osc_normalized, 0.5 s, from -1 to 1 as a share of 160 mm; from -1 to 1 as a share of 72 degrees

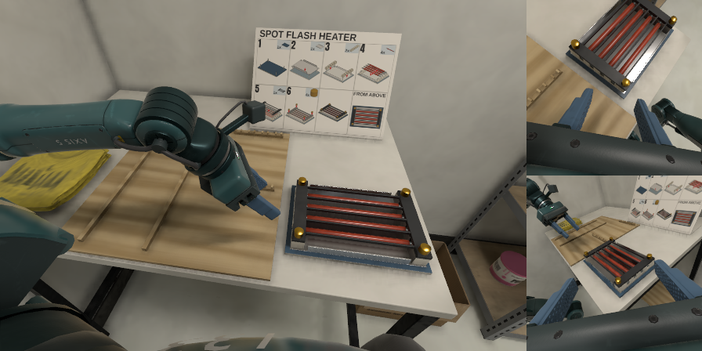R 435 -244 196, 29 91 -31, 95 -30 0, 110. L 377 162 141, 39 -43 -82, -74 -68 1, 60. Base. Camera 104 36 471, 66 31 -68, 43 -90 0

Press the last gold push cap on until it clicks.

[0.000, 0.000, 0.000, 0.000, 0.000, 0.000, -1.00, -0.055, 0.183, 0.092, 0.009, -0.004, 0.001, -0.09, 0.000, 0.000, 0.000]
